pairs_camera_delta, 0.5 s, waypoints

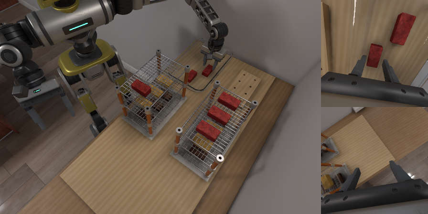R -317 36 601, 26 83 49, -87 43 -26, 80. L 257 -219 1024, 1 53 85, -79 -52 33, 45. Base. Camera 828, -1 -53 -85

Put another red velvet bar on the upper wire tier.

R: position x=+0 y=+0 z=+0 | L: position x=+1 y=+17 z=+26 rotation rx=-0.3 ry=-0.1 rz=+0.3 | base forward=+0 left=+0 turn_left=+0.0
